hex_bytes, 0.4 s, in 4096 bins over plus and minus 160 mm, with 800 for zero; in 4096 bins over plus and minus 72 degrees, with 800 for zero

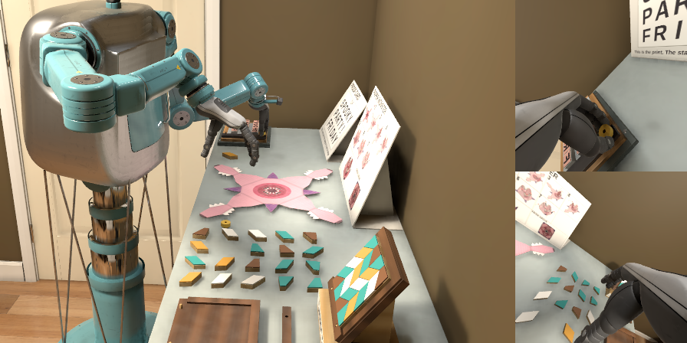R -53 476 1250, 0 100 0, 96 0 -28, 96, tips 15 -12 123, 21 106 124, 4 106 125. L 35 679 2046, 0 100 0, -13 0 -99, 19, tips 15 -30 124, 24 -63 126, 6 -66 125. Base. Camera 733, 1 38 93, 100 -3 0

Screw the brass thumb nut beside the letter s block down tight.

8008008008008008000008008008008008008008008008007FA80B80E803801C3AF8780E7CB7F37FC81D7FC800810800800800800
